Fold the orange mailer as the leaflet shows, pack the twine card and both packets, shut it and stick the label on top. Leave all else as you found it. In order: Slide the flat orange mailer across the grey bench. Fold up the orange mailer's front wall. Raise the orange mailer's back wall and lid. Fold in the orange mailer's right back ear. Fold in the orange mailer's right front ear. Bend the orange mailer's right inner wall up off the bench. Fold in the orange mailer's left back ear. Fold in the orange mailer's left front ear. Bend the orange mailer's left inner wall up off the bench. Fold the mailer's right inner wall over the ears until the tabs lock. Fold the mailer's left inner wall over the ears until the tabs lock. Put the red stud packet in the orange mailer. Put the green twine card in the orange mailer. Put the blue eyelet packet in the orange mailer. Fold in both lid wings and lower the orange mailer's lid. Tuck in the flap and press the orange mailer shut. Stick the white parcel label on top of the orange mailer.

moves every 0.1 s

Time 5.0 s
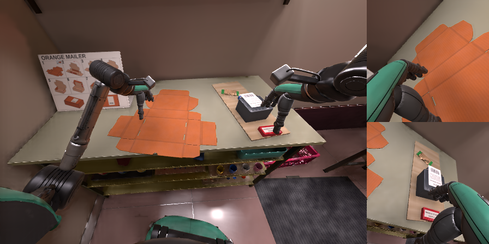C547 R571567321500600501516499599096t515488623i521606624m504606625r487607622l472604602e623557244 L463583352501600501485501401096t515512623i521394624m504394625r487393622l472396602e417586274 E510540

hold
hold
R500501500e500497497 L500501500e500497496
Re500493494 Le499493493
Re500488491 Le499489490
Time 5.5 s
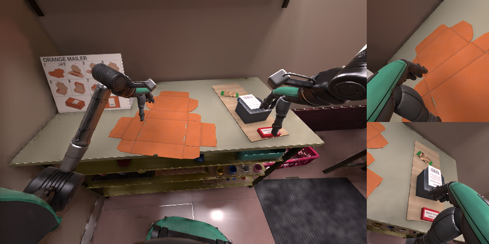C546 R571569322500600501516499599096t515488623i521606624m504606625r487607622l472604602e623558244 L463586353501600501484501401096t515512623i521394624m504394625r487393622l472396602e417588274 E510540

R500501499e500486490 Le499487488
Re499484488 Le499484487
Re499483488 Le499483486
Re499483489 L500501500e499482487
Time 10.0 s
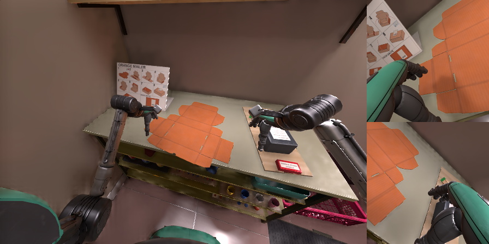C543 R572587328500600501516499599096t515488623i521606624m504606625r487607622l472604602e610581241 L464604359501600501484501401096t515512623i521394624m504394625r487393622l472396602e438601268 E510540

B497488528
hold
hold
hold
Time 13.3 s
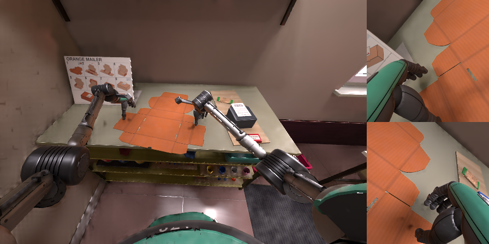C547 R523622371499600493522507597046t515516624i521577626m504577625r488577622l473579609e573586285 L423622386492600495483494402096t515512623i521394624m504394625r487393622l472396602e430572281 E493544

R500500499t500509499i500494499m500496499l500499500 L500500500501501500500
Rt500501500i500500499m500499500
Ri500502500m500501500
R500502500 L500502500
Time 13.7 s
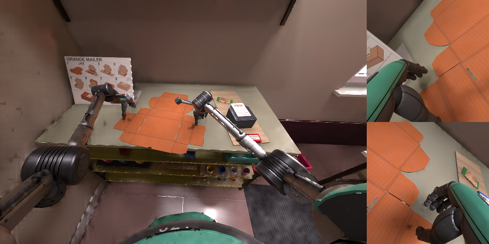C547 R523622371499600493522507597043t515518624i521576625m504576625r488577622l472579609e573586285 L422622386492600496482495402096t515512623i521394624m504394625r487393622l472396602e430572282 E493544

R498511500m500501500 L498512500
R497520500 L496521500
R497522500 L496522500
R499518500 L498517500
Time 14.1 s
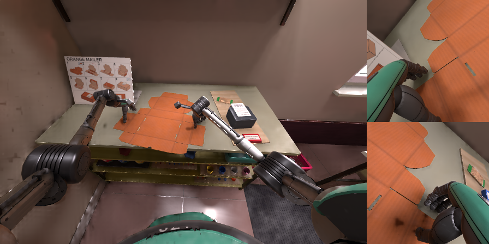C547 R522629371499600493522507597044t515518624i521577625m504577625r488577622l472579609e572587284 L421630386493600496483494402096t515512623i521394624m504394625r487393622l472396602e430571282 E493544

R500514500 L500513500
R501511500 L501510499
L500506500
R500508498
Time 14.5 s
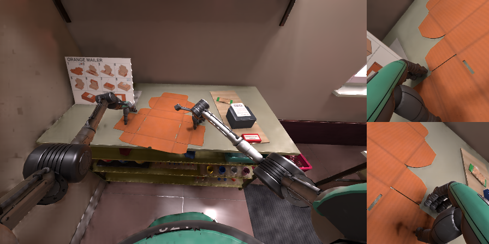C547 R522631373498600495522505597044t515518624i521576625m504576625r488577622l472579609e571588285 L421632387492600497483496402096t515512623i521394624m504393625r487393622l472396602e431571284 E493544

R500508499
L500505500
R500508498 L500505498
R499506492 L498504493
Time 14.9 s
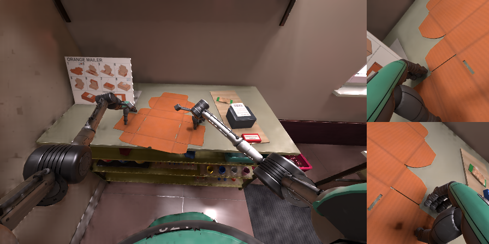C547 R522631372498600495522505597044t515517624i521576625m504576625r488577622l472579609e572588284 L421632387492600498482496402096t515512623i521394624m504393625r487393622l472396602e431572283 E493544

R497504486i501502501e506502495 L496503486498499500500
R498504482497498500500 L496502476498497500500
R501505481497496500500i500496500 L498502467498496501500m500504502
R503505480498494500500i500494500 L500502462498495501500
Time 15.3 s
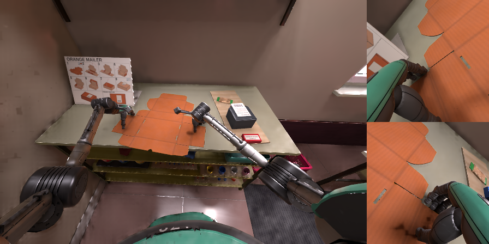C547 R522631366498600495519505598047t515517624i522582626m504577625r488577622l472579609e575589281 L421632377492600497486496401096t515512623i521394624m504390625r487393622l472396602e428582273 E493544

R504505480498494499500i499493500 L501502461498494500500m500505502
R504505481498494499500i499492500 L501502462498494500500
R504505481497495500500 L502502463498494500500m501505501
R504505481497495500500i500493499 L502502463498494500500m501505500
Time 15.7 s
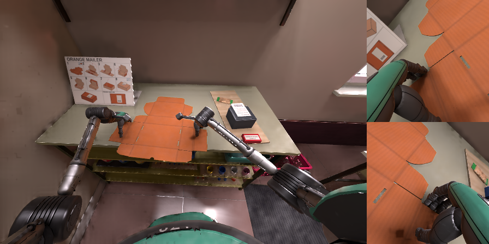C547 R523631359499600495511505599045t515517624i521578626m504577625r488577622l472579609e581591277 L422632362493600497494497400096t515512623i521394624m504392626r487393622l472396602e425593258 E493544

R504505481497495500500i500493499 L501502463498495500500
R504505481498494499500 L501502463498495500500m500505500
R504504482498494499500 L501502465498495500500
R503504487 L501502476498496500500m500503501
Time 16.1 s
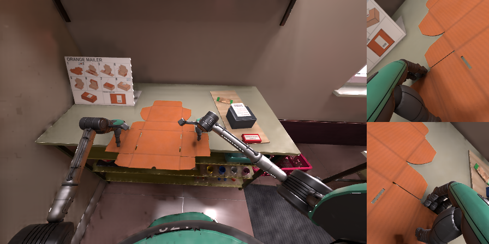C547 R524631353500600495504505600044t515517624i521575625m504576625r488577622l472579609e586591273 L423632348493600497501497400096t515512623i521394624m504395625r487393622l472396602e425598244 E493544

hold
hold
Ri499498500
R500501498 L501499500498501500500m499502500
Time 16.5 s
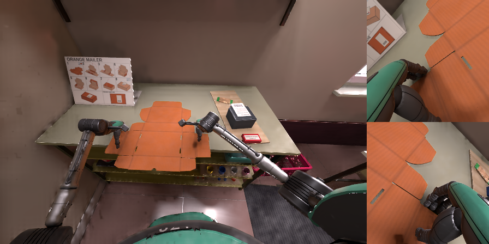C547 R524631352500600494504506600043t515517624i521574625m504576625r488577622l472579609e587591272 L423632347493600496502496400096t515512623i521394624m505395625r487393622l472396602e425599242 E493544

R498488497500499500500i499499500 L504484502498503500500
R496474495501497501500 L508469505499507499500
R491471487505494502500i500502500 L514469505500512499500m500498500
R485479477508491502500i501503500 L518483503499517499500
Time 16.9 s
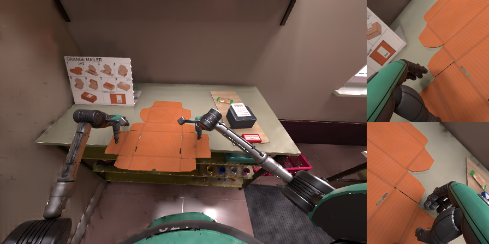C547 R522623348498600499498501600043t515517624i520574625m504576625r488577622l472579609e588590271 L427623349493600496489495401096t515512623i521394624m504395626r487393622l472396602e423597246 E493544

R481490470509490502500e514501485 L520495502499519499500
R481495469509490503500 L519499502500519499500m500499500
R481499468509490503500 L520500501500519498500
R481500468509489503500 L520500501500519498500
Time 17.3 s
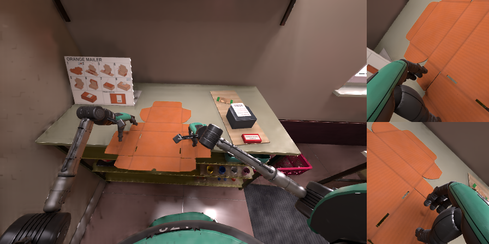C547 R514621336494599512484488598044t515517624i521576625m504576625r488577622l472579609e594591264 L435622349494600497463495407096t515512623i521394624m504394626r487393622l472396602e422595249 E493544

R481499468510489503500 L520501501500519498500
R481499468510490503500 L520501501500518499500
R481500468510490503500 L520500501500518499500
R481500468509489503500 L520500501500519498500
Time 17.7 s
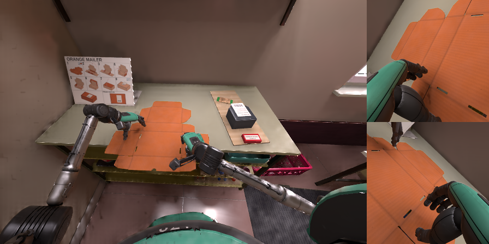C547 R506620324487596524470473592044t515517624i521576625m504576625r488577622l472579609e598592256 L443623350494600498440495420096t515512623i521394624m504394626r487393622l472396602e421594252 E493544

R482500468509489503500 L520500502500519498500
R482500468510490503500e508498484 L520501502500519498500
R482500469510490503500 L520500501500519499500
R482501470510490503500 L520500501500518499500
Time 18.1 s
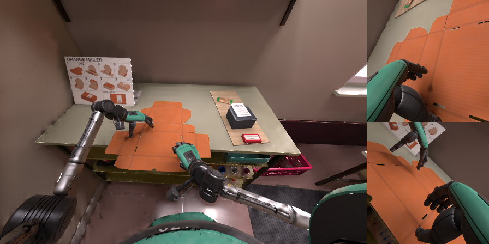C547 R499620311479591535459459582044t515517624i521576625m504576625r488577622l472579609e601592250 L451623351495600499421496439096t515512623i521394624m504394626r487393622l472396602e423592257 E493544

R482504473510490504500 L520501501500518499500
R482507476510490504500 L520501502500519498500
R482511481510491505500 L520500502500519498500
R482515486510492506500 L520503501499518498500
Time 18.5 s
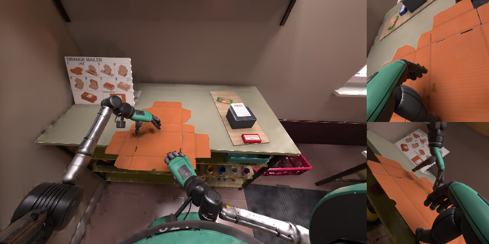C547 R491623302469584544452446569044t515517624i521576625m504576625r488577622l472579609e601592243 L459624351497600500408497462096t515512623i521394624m504394626r487393622l472396602e425589264 E493544

R483519491510493508500 L518513501499516499500
R484521494510493508500 L516522501500514499500
R484524496510493508500e488508489 L509523501500509499500
R484523498510494507500 L503519500
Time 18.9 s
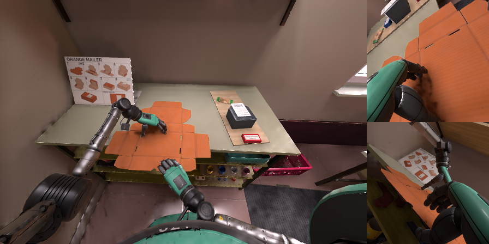C547 R484632300455573552453432556044t515517624i521576625m504576625r488577622l472579609e597595236 L464632352498600499403498478096t515512623i521394624m504394626r487393622l472396602e429587268 E493544

R485517506506496505500 L499516500
R488508515 L498514499
R493503514 L498514498
R498501508500500500500
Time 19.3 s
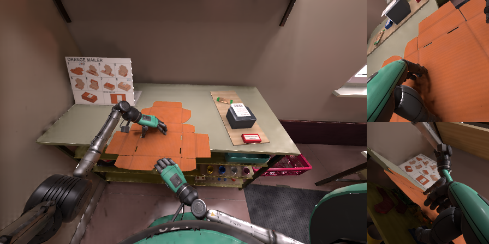C547 R479635305452570553454428552044t515517624i521576625m504576625r488577622l472579609e592598239 L464633353501600501403501478096t515512623i521394624m504393624r487393622l472396602e430587269 E493544

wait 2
Lm499500502
hold
R500500502
R500500503 Lm499500502
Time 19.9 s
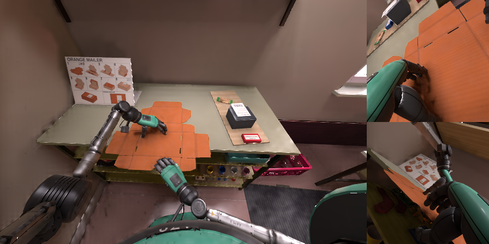C547 R479635305452569553453428552044t515517624i521576625m504576625r488577622l472579609e592598239 L464633353501600501403501478096t515513623i521394624m504394624r487393622l472396602e429587268 E493544

Lt500499500
Lm499500503
hold
hold
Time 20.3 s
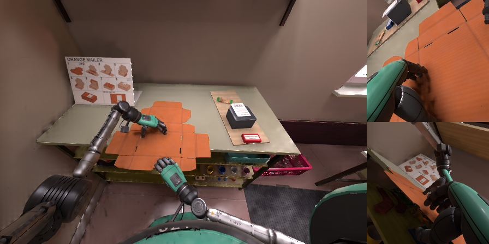C547 R479635305452569554453428552044t515517624i521576625m504576625r488577622l472579609e592598239 L464633353502600502403502478096t515513623i521394624m504394625r487393622l472396602e429587268 E493544

hold
Lt500499501m498500502
hold
hold
R499501508 Lt500498500m498499501
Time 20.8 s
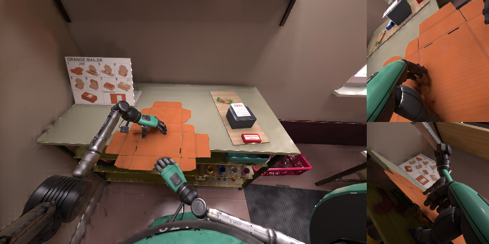C547 R479635305452569554453428552044t515517624i521576625m504576625r488577622l472579609e592598240 L464633353502600502403502478096t515512623i521394624m504394626r487393622l472396602e429587268 E493544

R498501518
R497495518
R499487510
R500478504 Lt500500501m498499501
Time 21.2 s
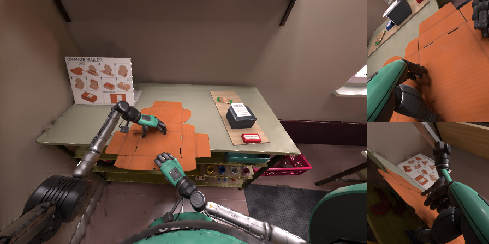C547 R478633310452569554453428552044t515517624i521576625m504576625r488577622l472579609e591599241 L464633353502600502403502478096t515511623i521394624m504394626r487393622l472396602e429587268 E493544

R500474503 L500513498
R500471508 L500513497
R500472514499500499500t499502500 L499514496
R500474522498500498500 L499515496
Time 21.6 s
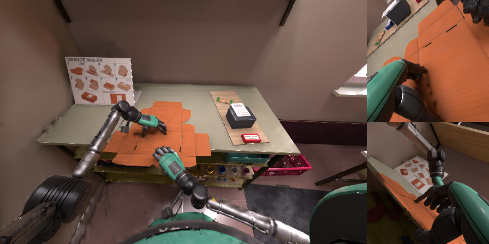C547 R478622312452570553453428552048t518513625i521576625m504576625r488577622l472579609e593597245 L464633352501600502403501478096t513513622i521394624m503394626r487393622l472396602e429588268 E493544

R501478530498500498500t497506499 L498516496t503498501m500498500
R501486538498500498500t496508499 L498517495t504498501
R501495542497500497500t495509499e500490539 L498517495t505498501
R501504540498500497500t494510499 L499516495t506499501m502499501
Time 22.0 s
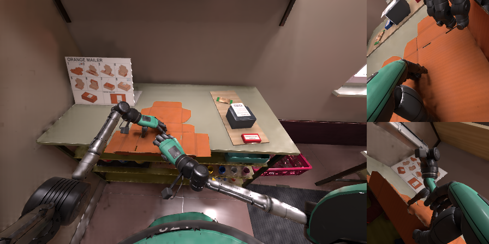C547 R478616323454573550451432555049t518512624i521576625m504576625r488577622l472579609e593595258 L464633352501600502403501477096t512512623i521394624m501392624r487393622l472396602e429588267 E493544

R502512535t493511499 Lt507499501m503500502
R502518527501500501500t493512499
R502521520503500502500t493512499 Lt507500500m504501502
R502519512503500502500 Lt508500500
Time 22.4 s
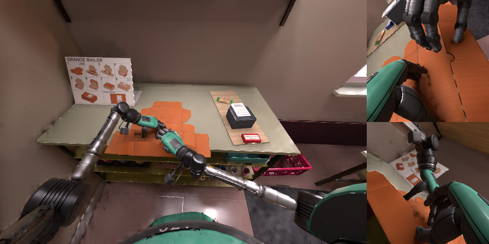C547 R478620332453573550451432554041t516521624i521576625m504576625r488577622l472579609e590595261 L464633352501600503403502477096t512511623i521394624m501392625r487393622l472396602e429588267 E493544

Rt494505500 Lm505501502
Rt492498501 Lt507500500m505502502
R500510511t492493502 Lm506503502
Rt491491502 Lm505504502
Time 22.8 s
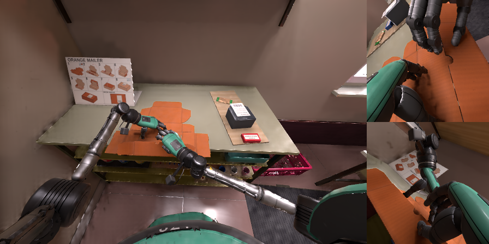C546 R479621333452572551452431553033t517528622i521576625m504576625r488577622l472579609e590596259 L464633352501600503403502477096t516513623i521394624m503391625r487393622l472396602e428589267 E493544

Rt490489502
Rt490487502 Lt504499501m504506502
Rt490485502
Rt489483502 Lt504498501m503507502
